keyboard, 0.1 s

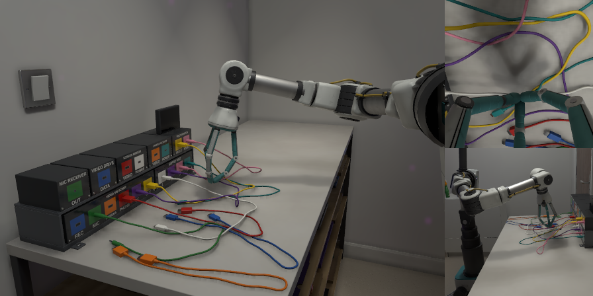R -34 337 955, -22 97 -10, 57 4 -82, 0, tips 0 -3 199, 6 5 198, -5 4 200. Base. Camera 393, 0 25 97, 100 1 0

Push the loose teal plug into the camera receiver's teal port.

> thumb 0 3 -1 index -2 -1 -1 middle 2 -2 -1
